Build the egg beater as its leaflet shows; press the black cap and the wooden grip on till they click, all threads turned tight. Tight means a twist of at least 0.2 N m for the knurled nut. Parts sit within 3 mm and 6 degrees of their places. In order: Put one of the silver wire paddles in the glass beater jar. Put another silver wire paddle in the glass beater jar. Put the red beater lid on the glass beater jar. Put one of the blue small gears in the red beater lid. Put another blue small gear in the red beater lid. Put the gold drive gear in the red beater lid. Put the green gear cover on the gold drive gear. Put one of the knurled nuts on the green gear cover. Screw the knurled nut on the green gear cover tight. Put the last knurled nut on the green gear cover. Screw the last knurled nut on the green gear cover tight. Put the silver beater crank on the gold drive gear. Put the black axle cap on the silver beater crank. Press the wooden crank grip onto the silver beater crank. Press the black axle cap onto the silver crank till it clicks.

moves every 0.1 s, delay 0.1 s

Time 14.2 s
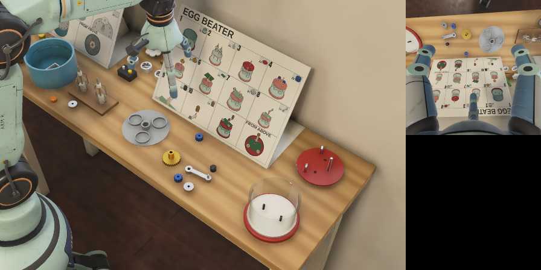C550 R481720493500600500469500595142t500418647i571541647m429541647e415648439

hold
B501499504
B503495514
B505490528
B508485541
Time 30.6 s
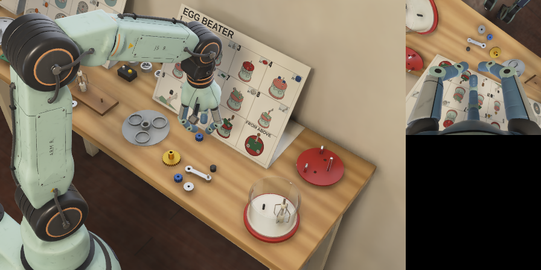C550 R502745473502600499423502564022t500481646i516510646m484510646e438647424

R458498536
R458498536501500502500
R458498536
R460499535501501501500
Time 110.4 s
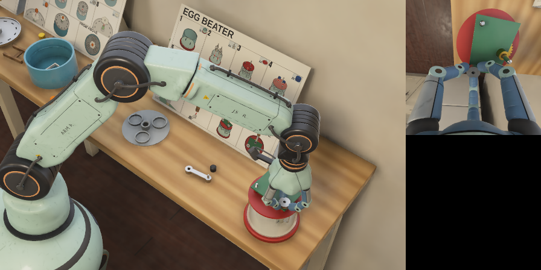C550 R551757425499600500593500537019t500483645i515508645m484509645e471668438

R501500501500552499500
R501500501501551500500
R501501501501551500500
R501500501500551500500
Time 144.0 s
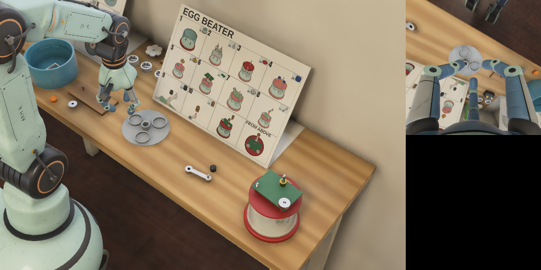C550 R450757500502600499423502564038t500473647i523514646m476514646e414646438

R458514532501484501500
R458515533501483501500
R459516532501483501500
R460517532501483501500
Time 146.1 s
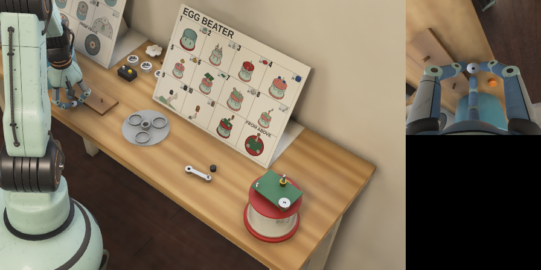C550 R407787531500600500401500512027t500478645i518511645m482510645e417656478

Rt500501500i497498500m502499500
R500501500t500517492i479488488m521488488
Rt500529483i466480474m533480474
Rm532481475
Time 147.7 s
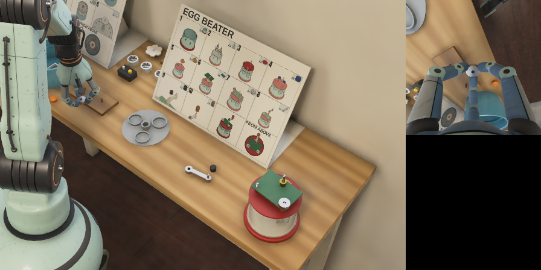C550 R419776523499600501401499512020t500481646i515509645m485509645e420650463

R540479470t500525486i471482478m529484478
R541481469
R541481469499501499500t500524486i472483479m528484479
R541482470
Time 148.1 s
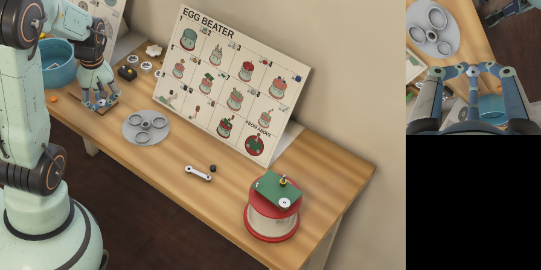C550 R439765508500600501401499513019t500482645i515509645m485509645e417646443

R542483469
R543484469498500499500
R542484469498501498500
R543485468
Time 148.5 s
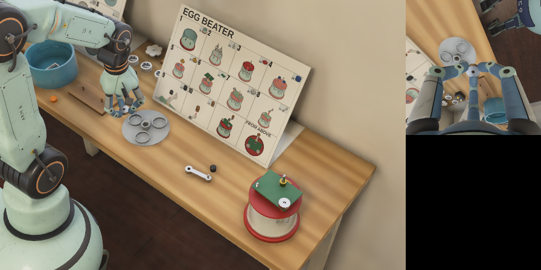C550 R457758495500600501401500514019t500482645i515509645m485509645e412646439

R543485468
R542486468
R543486468
R544487469499501499500
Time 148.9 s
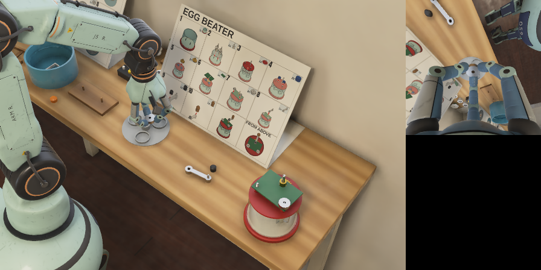C550 R475751481501600501401501514019t500482645i515509645m485509645e411646443

R544488468
R543488468
R543489468498501499500
R544490467
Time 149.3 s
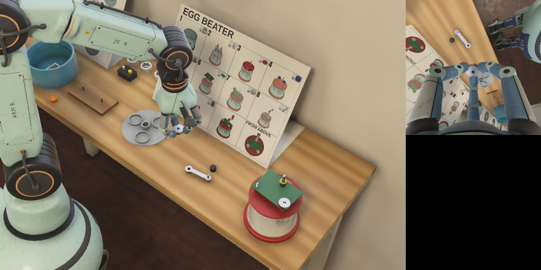C550 R492746469501600501401501515019t500482645i515509645m485509645e416646447

R544491467
R544492467
R543493468
R544495468499501499500
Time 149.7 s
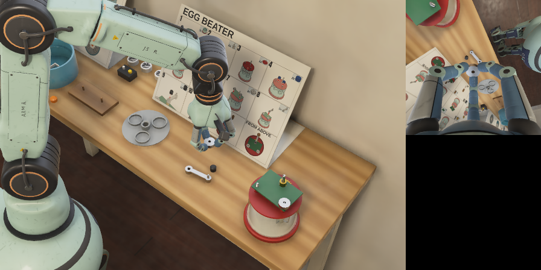C550 R511742455501600500401501516019t500482645i515509645m485509645e430649449

R544498468
R532501478498501499500
R515501491
Rt500522488i474484481m525485482
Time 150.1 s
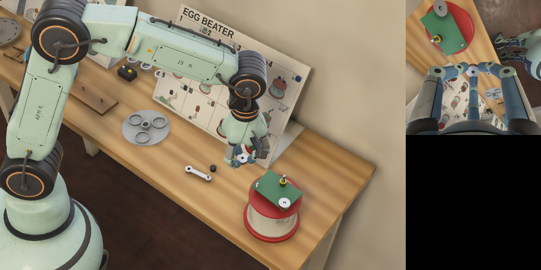C550 R529741442501600498402502517019t500482645i515509645m485509645e445653447

Rt500519490i477486484m523486485
Rt500517492i480488487m520488488
hold
R501499499500501500500
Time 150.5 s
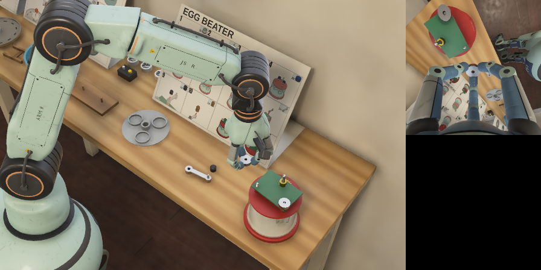C550 R529741442502600498402502517020t500481645i515509645m485509645e445653447

R502495498500502500500
R505493496500504500500
R512501491501511500500t500517492i481488488m519489488
R518512486501516500500
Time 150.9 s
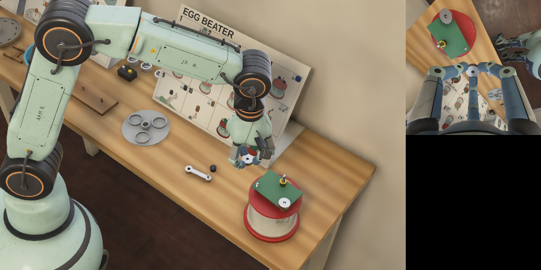C550 R530739442502600498402502521020t500481646i515509645m485508645e446653446

R516517488501514500500t500516492
R509516494500509500500m519489489
R502510498
R500503500500501499500
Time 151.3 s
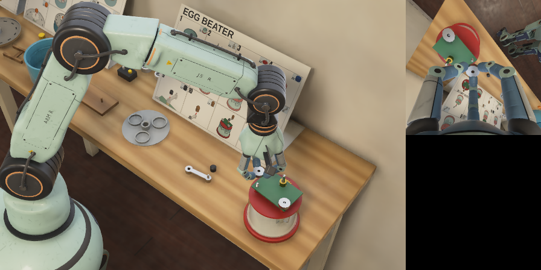C550 R536745437501600499408501540020t500481646i515509645m485508645e454657445

hold
hold
R500500500
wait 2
R500506501500497500500
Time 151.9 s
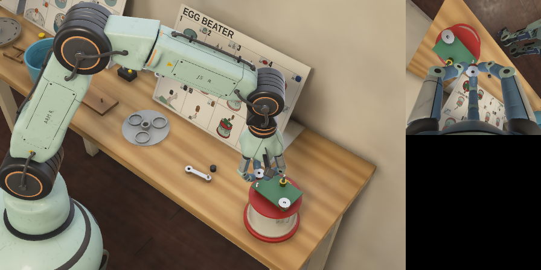C550 R536746437502600499408502540020t500481646i515509645m485508645e453657445

R500513503500495500500
R500517504500494500500i482488489m519490489
R500517503500493500500
R501514502
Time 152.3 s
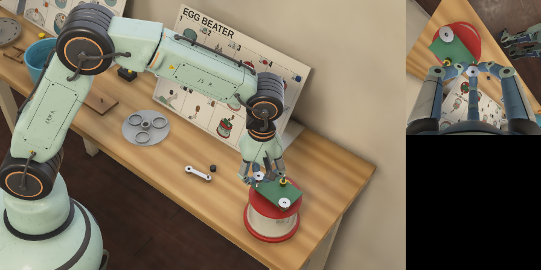C550 R536750438502600499406502534020t500481646i515509645m485508645e455657445

R500511501
R500509500
R500507500501499500500
hold
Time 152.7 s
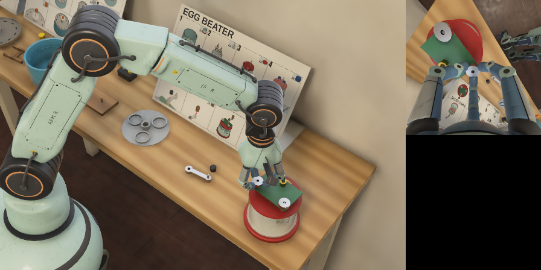C550 R537756439502600499405502531020t500481646i515509645m485509645e456658445

R500501499
hold
hold
R500501500500522500500t500524486i473484480m527484480
R500501500500544500500t500527483i469481475m531482475
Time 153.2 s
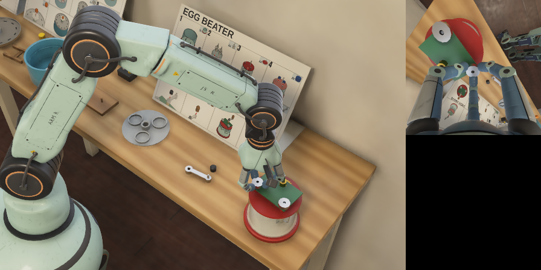C550 R537757438502600500405502530020t500481646i515509645m485509645e457659445

R500501500500551500500t500529482i467481473m532481473
R500500500500551500500m533480473
R499500500500551500500t500529481i466480471m533479471
R499500500500551500500
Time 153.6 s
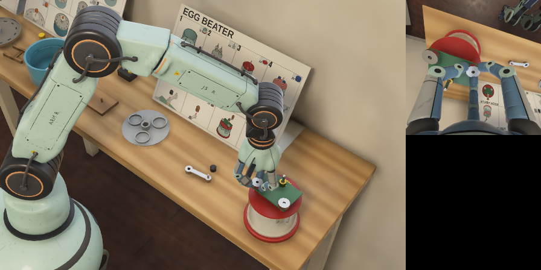C550 R537757438501600499449502586019t500482645i515509645m486509645e457659445

R500500500500552500500
R500500500501551500500
R500500501501551500500
R500500501500551500500
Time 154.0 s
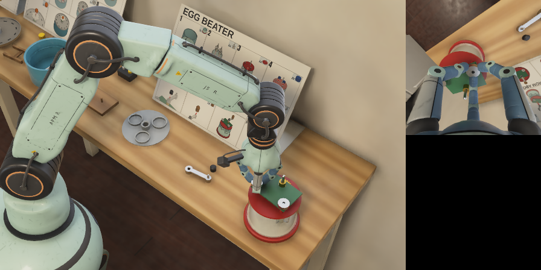C550 R537757438500600499524501597019t500482645i515509645m485509645e458659445

R500500500500552500500
R500500500500552500500
R500500500500551500500
R500500500501551500500
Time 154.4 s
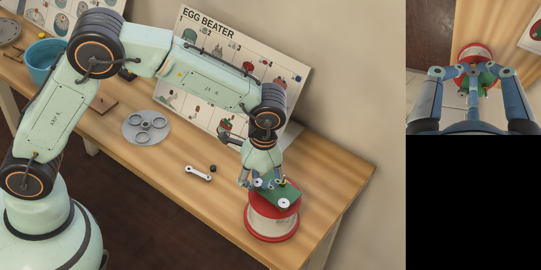C550 R537757438499600499586501552019t500482645i515509645m485509645e458660445

R500500500501552500500
R500500499500551500500
R500500499500551500500
R500500499500552500500
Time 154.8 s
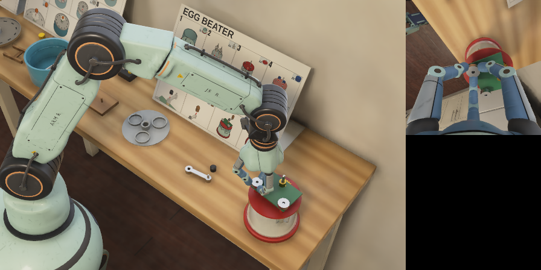C550 R537757438499600501597502477019t500482645i515509645m485509645e459660445

R500500499500551500500
R500500499500551500500
R500500499500551500500
R500500499500551500500
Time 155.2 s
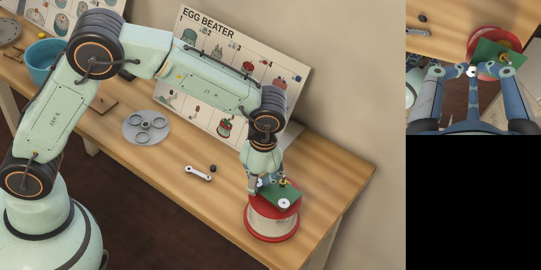C550 R537757438499600502552502415019t500482645i515509645m485509645e458659444

R500500499500551499500
R500500499500552499500
R499500499500551500500
R499500499500551500500
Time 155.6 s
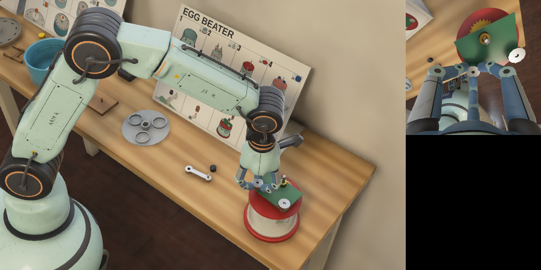C550 R537757438501600502467502406019t500482645i515509645m485509645e457659444

R500500500500551500500
R500500500501552500500
R499500499501551500500
R499500499500548500500
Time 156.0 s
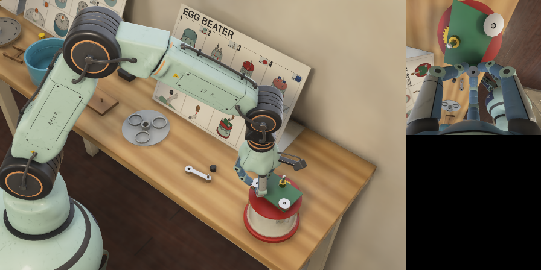C550 R537757438502600501415502448019t500482645i515509645m485509645e457659444

R500500500500530500500
R500500500500510500500
Rt500527484i467481474m532481474
Rt500522488i473485481m526484481
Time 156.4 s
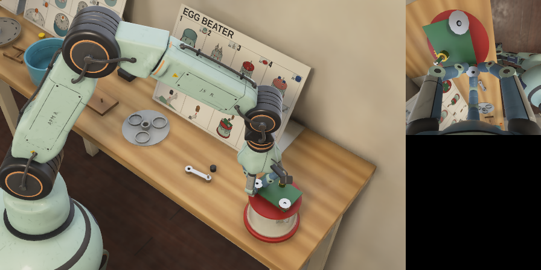C550 R536757437502600500400502491019t500482645i515509645m485509645e457659445

Rt500516492i480489488m519488488
Rt500506498i493496497m507495497
Rt500499500i501500500m499500500
Rt500497500i502501500m498501500
Rt500496500i504502500m497502500
hold
Rt500498500m498502500
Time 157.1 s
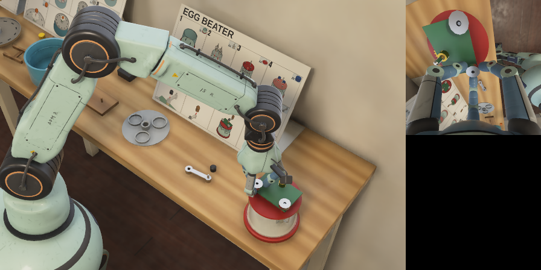C550 R536757437502600500400502491027t500477646i518511645m482510645e457658445

Rt500498500i503501500m497502500
Rt500498500i503501500m496502500
Rt500498501i503502501m497502501
R500500500500496500500t500498501m497501501
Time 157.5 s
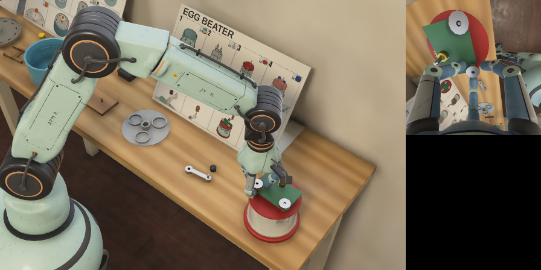C550 R536757437502600500400502491032t500475646i521512646m479512645e457658445

R500500500499478500500
R500499501499459501500t500499500
R500498501500451502500i501500500
R500498500500449501500
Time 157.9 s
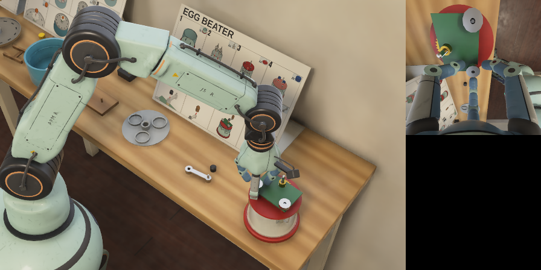C550 R536757438501600500413501451037t500473647i523513646m477513646e457659445

R500499500500449500500
R500500500500448500500
R500500500499448500500
R501500500499449500500
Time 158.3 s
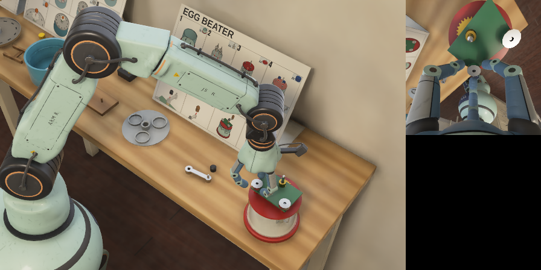C550 R536756438500600500464501407038t500473647i523513646m477513646e457659445

R500500500500449500500
R500500500500448500500
R500500500500449500500
R500500500500449501500
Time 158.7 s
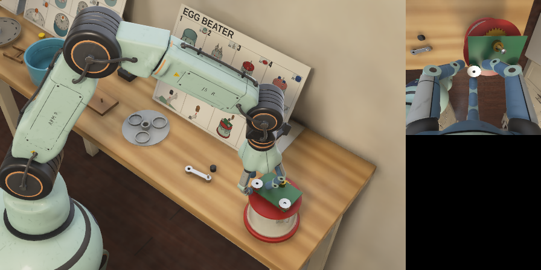C550 R536756438501600500540500408038t500473647i523513646m477513646e457659445

R500500500500449501500
R500500500500448500500
R500500500500448500500
R500500500500449500500
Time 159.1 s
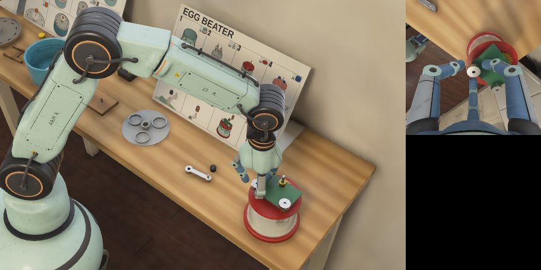C550 R536756438500600500593500464038t500473647i523513646m477513646e457659445

R500501500500449500500
R500500500500449500500
R500500500500448500500
R500500500499449500500
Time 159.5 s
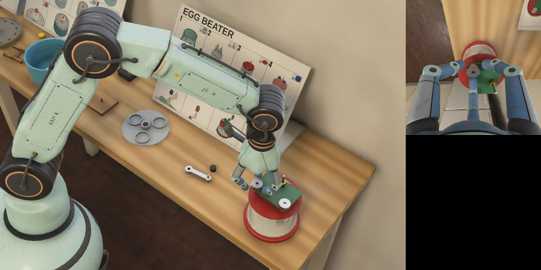C550 R536756438500600501591500540038t500473647i523513646m477513646e457659445

R500500500499449500500
R500500500500449500500
R500500500500449500500
R500500500500449500500
